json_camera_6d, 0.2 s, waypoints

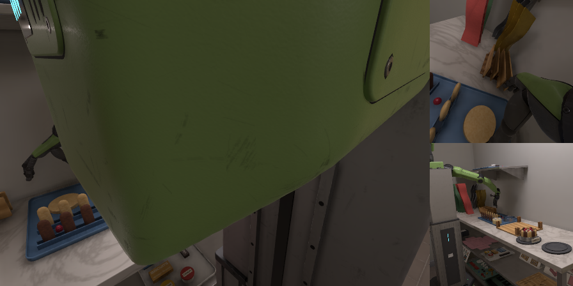R -541 104 737, 2 92 39, -93 16 -32, 96, tips 15 -22 118, 21 115 119, 4 116 120, -13 116 116. Base. Camera 1323, -3 -92 -39
{"arm": {"position": [-0.541, 0.104, 0.737], "rotation": [0.362, 0.359, -0.860, -0.932, 0.164, -0.324], "gripper": 0.096, "thumb": [0.015, -0.022, 0.118], "index": [0.021, 0.115, 0.119], "middle": [0.004, 0.116, 0.120], "ring": [-0.013, 0.116, 0.116]}, "base": [0.000, 0.000, 0.000]}

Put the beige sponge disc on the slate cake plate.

{"arm": {"position": [-0.541, 0.106, 0.738], "rotation": [0.361, 0.356, -0.862, -0.932, 0.165, -0.322], "gripper": 0.096, "thumb": [0.016, -0.021, 0.118], "index": [0.021, 0.115, 0.119], "middle": [0.004, 0.115, 0.119], "ring": [-0.013, 0.116, 0.116]}, "base": [0.000, 0.000, 0.000]}
